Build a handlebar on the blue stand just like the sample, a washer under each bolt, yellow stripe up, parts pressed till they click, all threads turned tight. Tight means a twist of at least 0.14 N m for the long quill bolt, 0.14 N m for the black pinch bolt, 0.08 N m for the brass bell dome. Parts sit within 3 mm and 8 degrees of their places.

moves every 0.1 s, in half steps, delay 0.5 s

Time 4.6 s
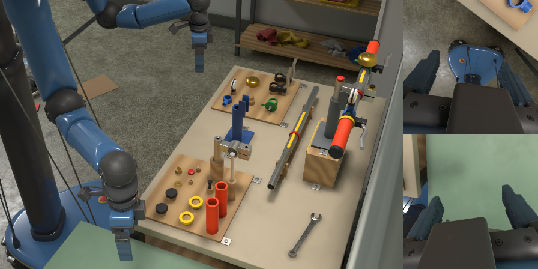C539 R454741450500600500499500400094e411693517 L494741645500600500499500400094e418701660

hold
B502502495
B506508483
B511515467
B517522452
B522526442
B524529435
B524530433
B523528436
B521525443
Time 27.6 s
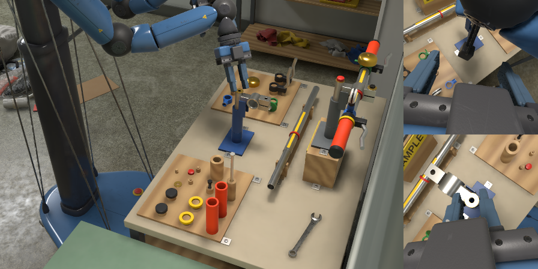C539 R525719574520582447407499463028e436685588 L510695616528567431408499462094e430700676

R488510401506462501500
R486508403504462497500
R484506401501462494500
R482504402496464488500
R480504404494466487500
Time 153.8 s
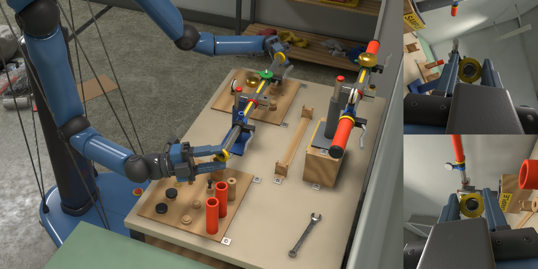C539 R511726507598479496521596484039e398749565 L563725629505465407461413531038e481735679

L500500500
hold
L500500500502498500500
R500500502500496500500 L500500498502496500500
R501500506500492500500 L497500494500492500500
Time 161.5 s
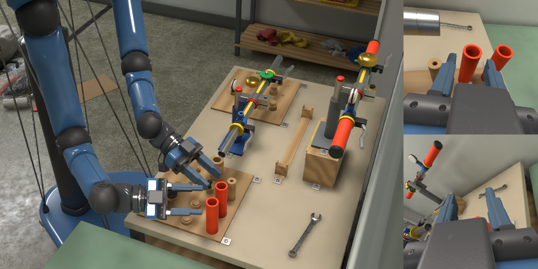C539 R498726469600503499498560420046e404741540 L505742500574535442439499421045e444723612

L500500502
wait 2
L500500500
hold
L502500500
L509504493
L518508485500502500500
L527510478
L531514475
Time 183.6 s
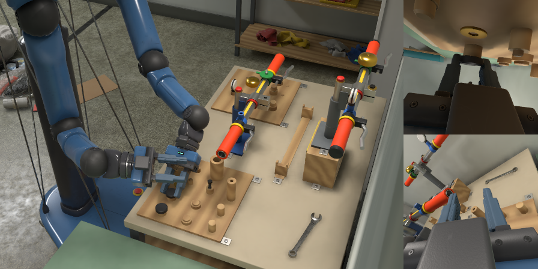C539 R487726495600505493491553416038e393750566 L474763508468558425592500461032e456729623

R442578506464492545500 L542474601482494519500
R442578506468492545500 L543476607480492519500
R444570506474490542500 L541476607480490517500
R456550504482492533500 L543474605482488515500
R474530502489494520500 L547474604482484515500
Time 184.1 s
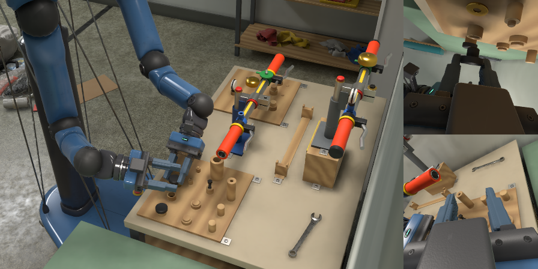C539 R481736495597522492484536408046e391750568 L477754515466552422593503462032e457733630

R488514502495498509500 L551476604482482515500
R496504501499500504500 L553478604482480517500
L559478601482476517500
L564480598482474517500
L570480597482472517500
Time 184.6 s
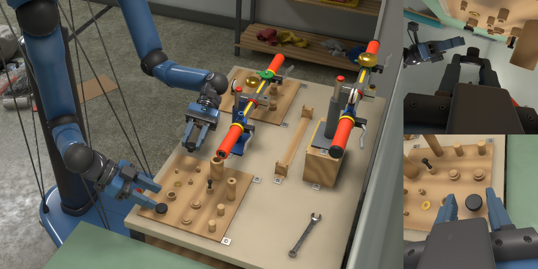C539 R466755497583555489485503401046e388751573 L489747544467533411594512469032e454744652

L574480597482470517500
L578482594482468517500
L582484594480466519500
L582486594480466519500
L582486594478466519500
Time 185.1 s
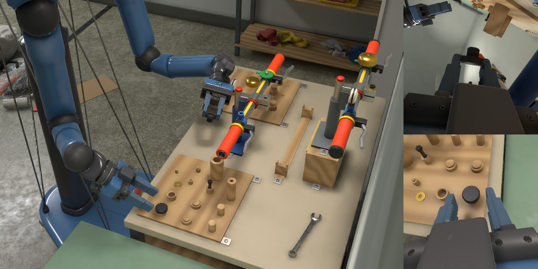C539 R464757497581558488486500401046e388751573 L505740572483513402596523487032e446749667

L580490596477466521500
L580494598475464524500
L578496598471464524500
L578496598465466527500
L578494596460468530500
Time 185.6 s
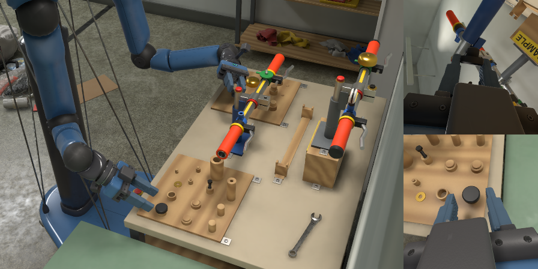C539 R464757497581558489486500401046e388751573 L527735598512496401592539510032e442750673

L579490588456472530500
L573478558452484531500
L562466528450494529500
L543468506459500522500
R500500500 L525476494473504512500
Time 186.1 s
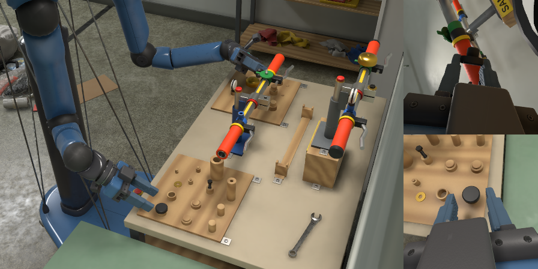C539 R464757497581558489486500401046e388751573 L548733625545478414574563523032e442750676

L511486494
L502496498496500501500
hold
hold
R512508498500500498500
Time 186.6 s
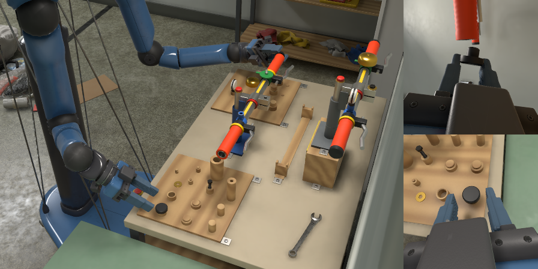C539 R464757497581558488486500401046e388751573 L566727637563461433552586499032e449749676

R522516499
R530522498500500498500
R534524495
R528518496
R516510498
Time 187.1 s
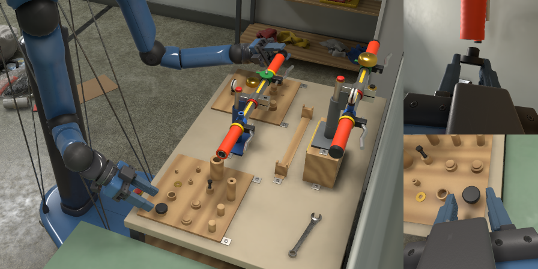C539 R464757497581558488486500401046e388751573 L567725637563458435550586493032e450748676

R506504501
L500498502
hold
R500500500502500498460
R500500500502500500460
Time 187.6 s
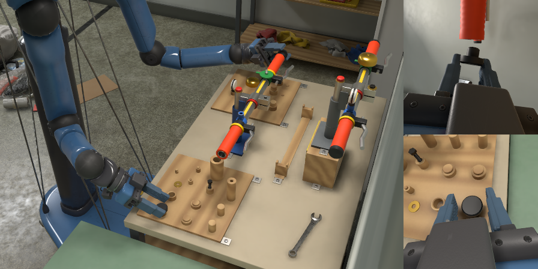C539 R472762497581557489486500401046e389751572 L567725637563458435550586493032e450748676

R498500498500500500460
hold
hold
R500498502500500500463
hold
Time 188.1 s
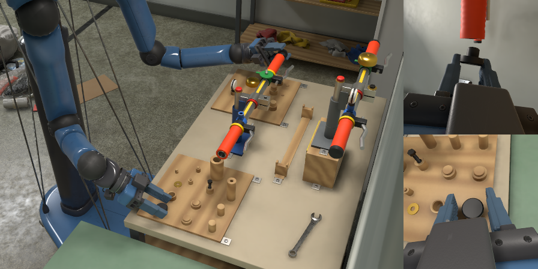C539 R473763497582556489486500401046e389751572 L567725637563458435550586493032e450748676

R500500500
hold
hold
R500492500
R500484500
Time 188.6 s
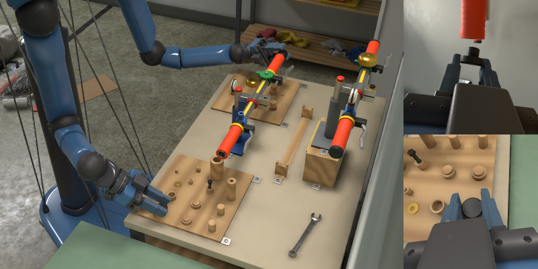C539 R473763496582556489486500401032e389751572 L567725637563458435550586493032e450748676

R500472500
R504460501504500499500
R523456503521502491500
R543456504538502483500
R555458506554502478500
R562458507561500477500
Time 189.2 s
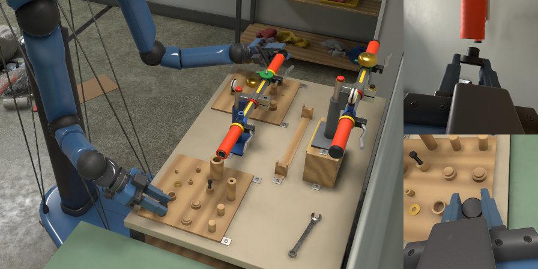C539 R473761496582556489486500401032e389750571 L567725637563458435550586493032e450748676

R562458509564498481500
R558456510566496483500
R556456510567494487500
R554456511567494491500
R552456509568492494500
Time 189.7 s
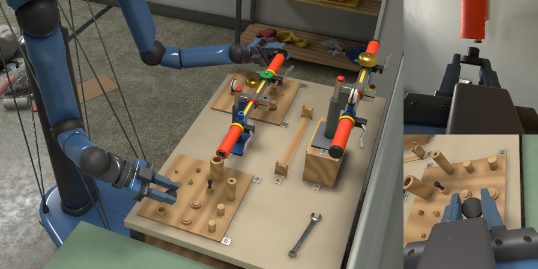C539 R481750497588548501486528405032e394749563 L567725637563458435550586493032e450748676

R549456507568490496500
R546458508564488499500
R542460508559488502500
R531470506545492502500
R519482503527496502500
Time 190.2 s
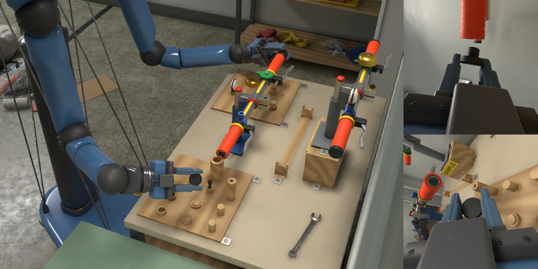C539 R498738500593525529497581441032e403745549 L567725637563458435550586493032e450748676

R506490501512498500500
hold
hold
hold
R503502508 L495500493
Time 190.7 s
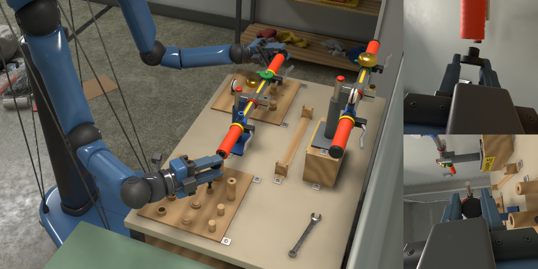C539 R510727502589502546501600494032e412739540 L567725637563458435550586493032e450748676

R504502514498502500500 L492500485500502502500
R504500514 L494498485
R504500512 L495498491
R506500503 L492500497
R510500497 L490500501
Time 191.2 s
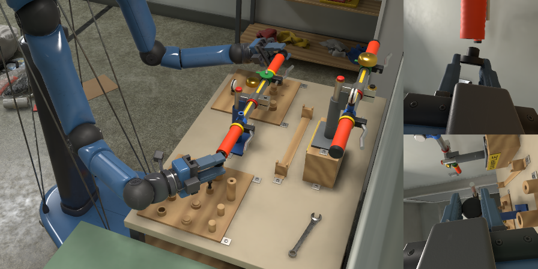C539 R511726502588499547501600500032e413738539 L567725637563458435550586493032e450748676

R510500497500502500500 L492500503500502500500
R506498499500506500500 L494500501500504500500
R502500502500514502500 L495500497500512500500
R499500504500520500500 L499498492500520500500
R497500506500520500500 L501498490500520500500
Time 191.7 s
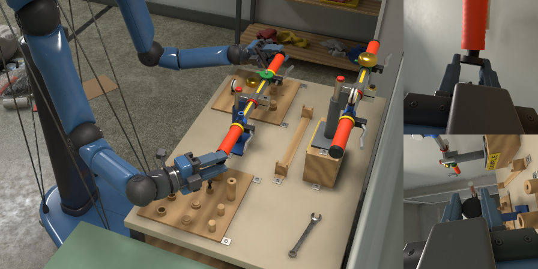C539 R512727504589500546501600499032e413739541 L565725634563459434549587493032e448749675

R497500508500516500500 L503500490502518500500
R499500510500508500500
L502500500500502500500
hold
R498500502500500500500
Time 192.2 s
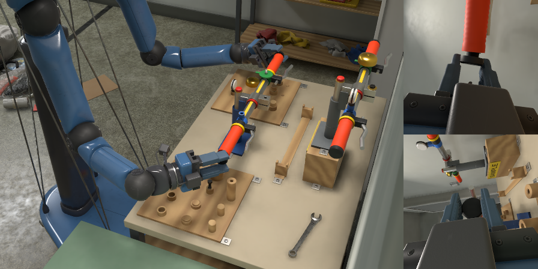C539 R513727504594500535500600499032e411741545 L564725633556459428548587488032e451748676

hold
hold
hold
hold
L498498498
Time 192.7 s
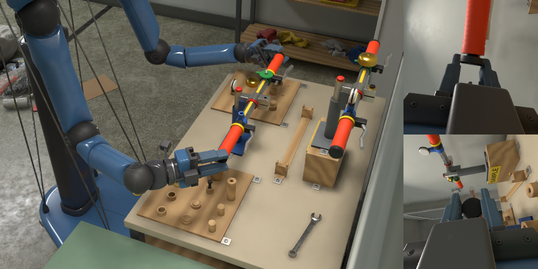C539 R513727505595500530500600499032e409743549 L564725632551459424548587485032e454747676

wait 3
R498500500500502500500 L500498498500504500500
R496500501500506500500 L501498496500508500500
R497500505500512500500 L501500496500512500500
R497500506500514500500 L501500492500514500500
R500500512500510500500 L499498492500510500500
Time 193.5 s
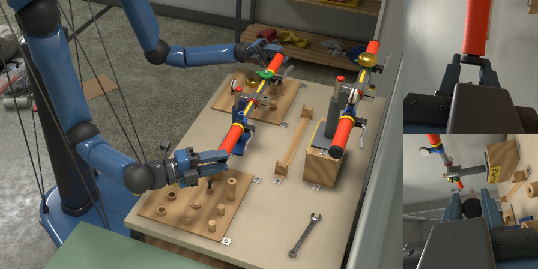C539 R513727505596500530500600499032e408744549 L564725632551459424548587485032e454747676

R502500516 L497498490500506500500
R505500520500500500500 L496500488
R510500525 L494500485
R510500529 L494498485
R510500529
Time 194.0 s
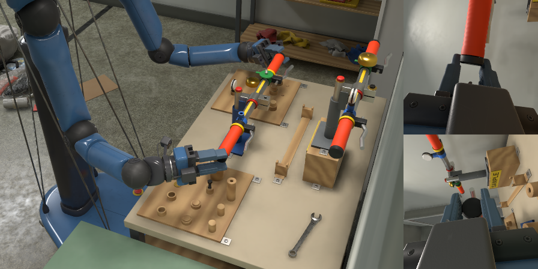C539 R513727506597500523500600500032e406745553 L565725631546459421546587482032e458746676

hold
L492500483
L491500477
R510500525 L488498473
L488498473
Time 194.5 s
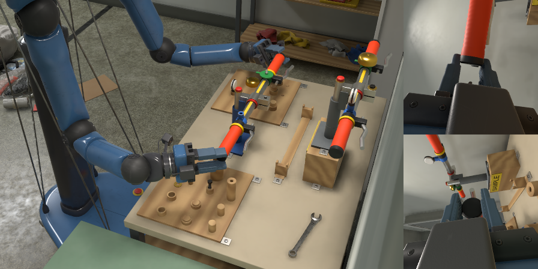C539 R513727507599500517500600500032e404746556 L565725630543459420546587480032e459746676

hold
hold
R506500511 L492498487
R500500500 L498498498
R497500496 L500498502
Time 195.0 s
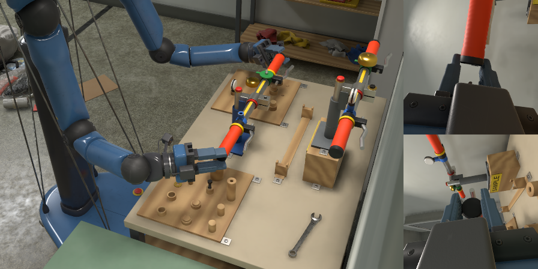C539 R513727507599500517500600500032e404746556 L565725630544459421546587480032e459746676

hold
hold
R497500494500500500510 L498500502500500500510
R497500494500500500507 L498500502500500500506
hold
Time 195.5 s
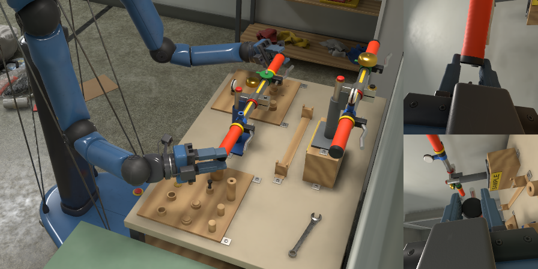C539 R513727507598500520501600500032e405746555 L565725630543459420546587480032e459746676

hold
hold
hold
R496498501 L499502506
R488500500 L492506515
R475500495498500500500 L485512522503500495517
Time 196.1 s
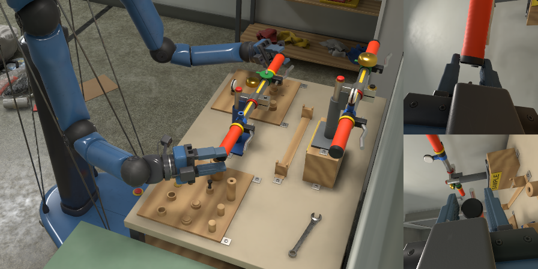C539 R512727506598499520501600500039e405746554 L565725630543459419546587480041e459746676

R459500494496498501500 L478516527510498488500
R453506498490496503503 L474518520523494479500
R457516508477490505500 L477516505538490466500
R463528521463484507500 L479514495546488457500
R468536531451478509500 L479514491548490453500
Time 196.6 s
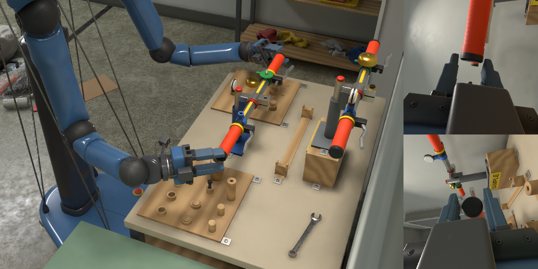C539 R510727506598500520500600500039e405746555 L564726632543459419546587481038e459746677

R471540536445472510500 L481512491550494453500
R471540538445468510500 L481512493550496453500
R469540537447466509500 L479514495548496451500
R465542537449464507500 L479514495548498451500
R465542537452462507500 L479514495550502453500
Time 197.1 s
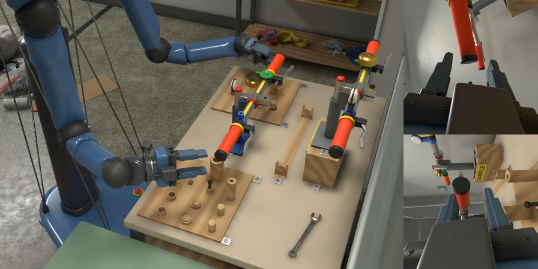C539 R500730507596508526497598482042e400747556 L558730635540471413567574506055e455747678

R467538535456460506500 L481514497548504453500
R472530528466466505500 L481516497548506453500
R480520519478478503500 L480516499548506453500
R489510510488486502500 L480514499548508453500
L480514499550512455500
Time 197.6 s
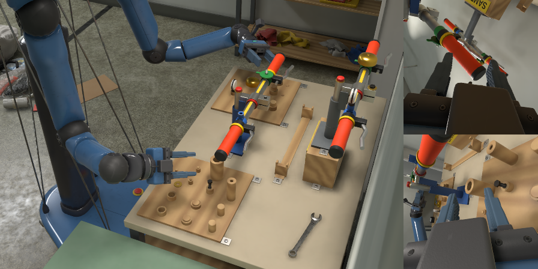C539 R490743519582536544505573431042e400747556 L552735633536499407592519535055e452748679

R498500500 L480514501550514455500
L480514501548516455500
R500500500 L478514503550518457500
L478514505551520459500
L478514505551522461500
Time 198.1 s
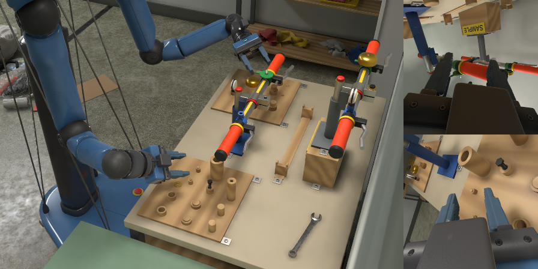C539 R484749524569550552521555419042e401747556 L546739633536526410589461524055e450749678

L478512505551522462500
L477512507549524463500
L475512508552528464500
L475512508552530466500
L475510510552530468500
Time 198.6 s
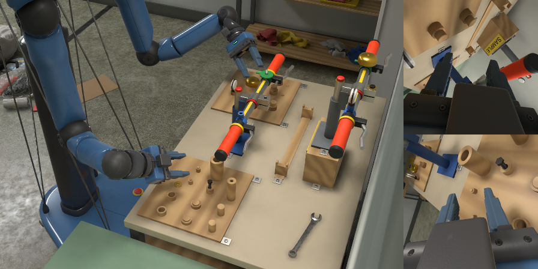C539 R484749524569550552520555419042e401747556 L541743633538549421567427487055e447749677

L473512510553532472500
L473512508553534474500
L471512508551536477500
L469512508552538481500
L469514508552540485500
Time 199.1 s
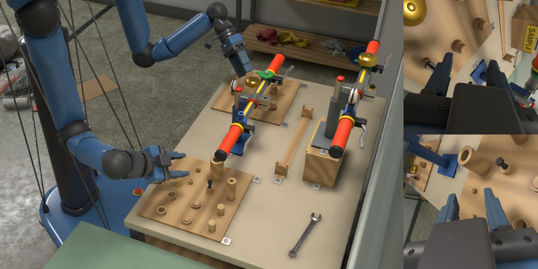C539 R484749524569550552520555419042e401747556 L534746635542569441529428437055e443750675

L469512506549540487500
L473510506539532490500
L480508505527522494500
L490504503516512498500
L496500501
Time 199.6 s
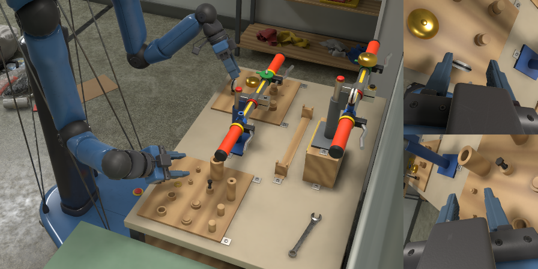C539 R484749524569550552520555419042e401747556 L526750638545583467484472406055e438750674

hold
L500500500
hold
L504506499
L510516497
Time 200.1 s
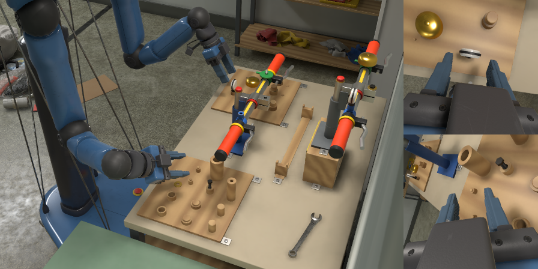C539 R484749524569550552520555419042e401747556 L520752640545587481462500408055e435751674

L515528494500500498500
L521536493
L520532495
L512520496
L506510497
hold
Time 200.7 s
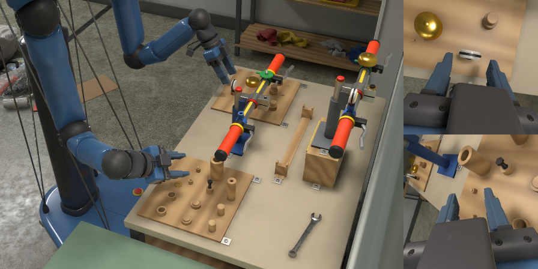C539 R484749524569550552520555419042e401747556 L521753639545587481462500408055e435751674

hold
L500500500500498500460
L500500500500498500460
L500498500500500500460
L500498500500500500460
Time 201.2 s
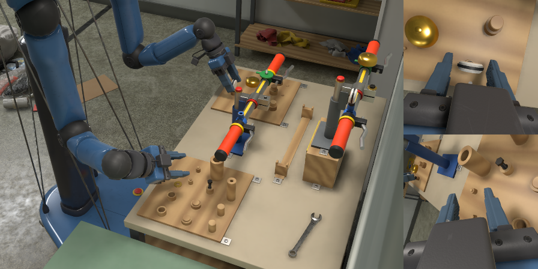C539 R484749524569550552520555419042e401747556 L525761638546587481462500408055e434751674

L500500500500500500490
L500500500500500500490
L500500500500500500490
hold
hold
